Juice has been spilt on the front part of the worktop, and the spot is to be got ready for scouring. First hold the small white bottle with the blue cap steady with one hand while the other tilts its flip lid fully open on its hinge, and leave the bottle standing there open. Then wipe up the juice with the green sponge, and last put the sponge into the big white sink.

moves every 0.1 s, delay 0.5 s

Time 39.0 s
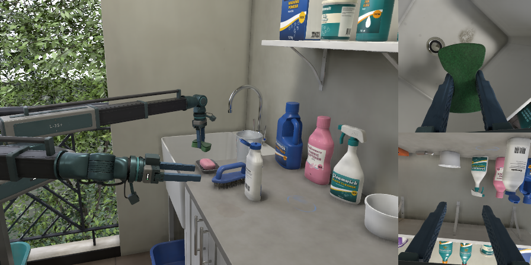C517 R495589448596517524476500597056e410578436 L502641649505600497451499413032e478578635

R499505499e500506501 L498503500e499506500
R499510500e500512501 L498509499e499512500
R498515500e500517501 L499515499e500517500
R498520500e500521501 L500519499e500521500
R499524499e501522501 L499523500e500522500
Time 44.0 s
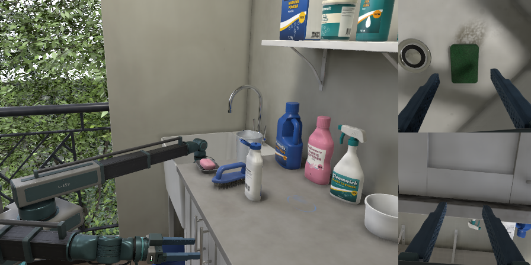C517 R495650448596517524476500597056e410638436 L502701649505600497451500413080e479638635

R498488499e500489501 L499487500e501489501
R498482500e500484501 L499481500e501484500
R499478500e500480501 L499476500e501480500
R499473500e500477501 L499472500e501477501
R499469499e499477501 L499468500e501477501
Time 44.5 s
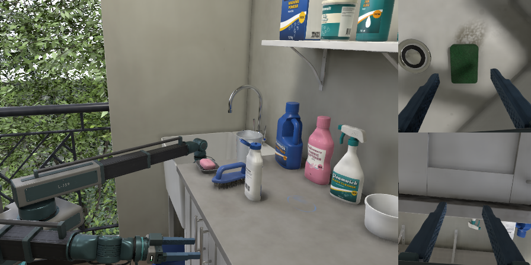C517 R495649448596517524476500597056e410638436 L502701649505600497451500413080e479638635

R499470499e499477501 L499468500e501477501
R499472499e500477501 L499468499e501477500
R499473500e500477501 L500469499e501477500
R499474500e500478501 L500469499e502478500
R499473500e500478501 L499468500e501478501
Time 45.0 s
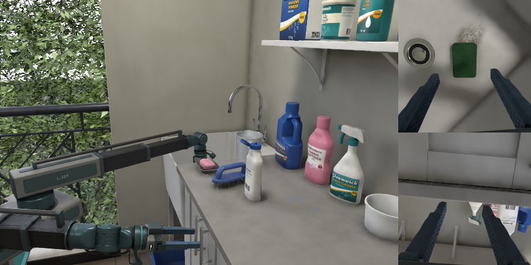C517 R495639448596517524476500597056e410629436 L502691649505600497451500413080e479629635

R499473500e500477501 L499468500e501477501
R498474499e500477501 L499468500e501477501
R498475499e500478501 L499469500e501478500
R499473499e500477501 L499468499e501477500
R499472500e500478501 L499468499e501478500
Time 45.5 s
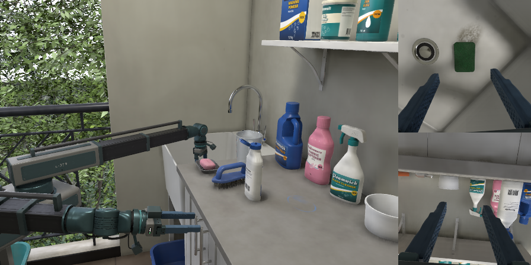C517 R495626448596516524476500597056e410617436 L502679649505600497451500413080e479617635

R499473500e500478501 L499468500e501478500
R499474500e500477501 L499468500e501477501
R499474499e500478501 L499469500e501478501
R499474499e500478501 L499469500e501478500
R498475499e500478501 L499470500e501478500
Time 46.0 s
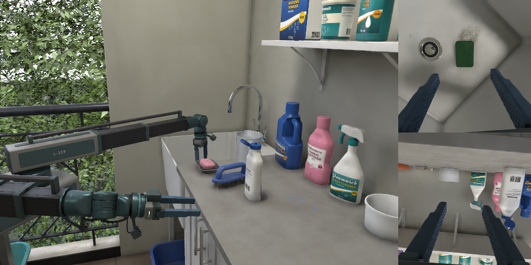C517 R495613448596516524476500597056e410604436 L502666649505600497451500413080e479604635

R498477500e500477501 L499473499e501477500
R499482500e501481501 L499478499e501481500
R499488500e501488501 L499486499e501488500
L499494500
hold
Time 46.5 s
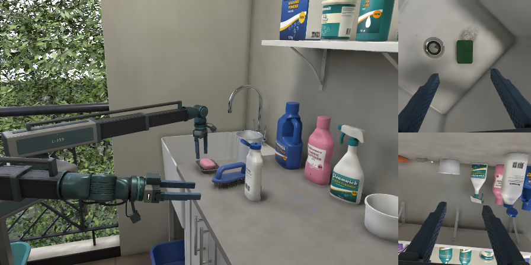C517 R495601448596516524476500597056e410592436 L502654649505600497451500413080e479592635

R499499499
hold
hold
hold
hold
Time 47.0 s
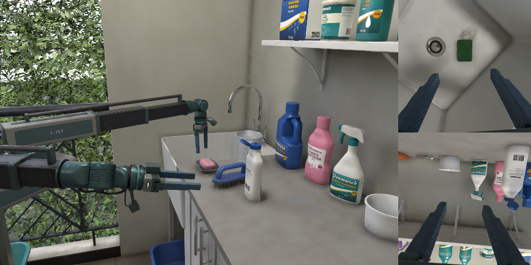C517 R495595448596517524476500597056e410584436 L502647649505600497451500413080e479584635

hold
hold
hold
hold
hold
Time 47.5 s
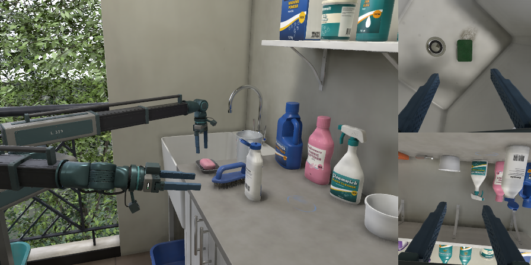C517 R495595448596517524476500597056e410584436 L502647649505600497451500413080e479584635

hold
hold
hold
hold
hold
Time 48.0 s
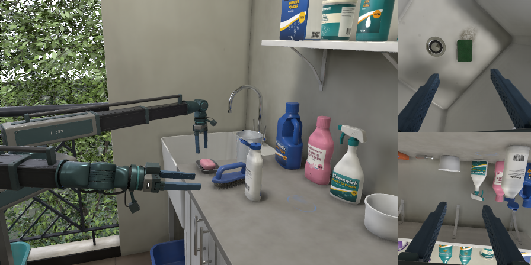C517 R495595448596517524476500597056e410584436 L502647649505600497451500413080e479584635

hold
hold
hold
hold
hold
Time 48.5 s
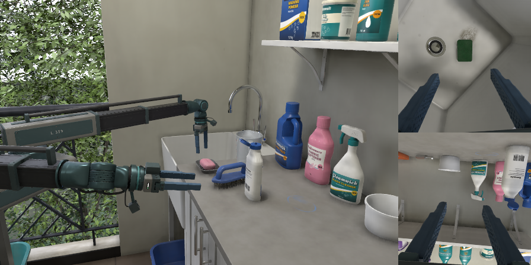C517 R495595448596517524476500597056e410584436 L502647649505600497451500413080e479584635

done
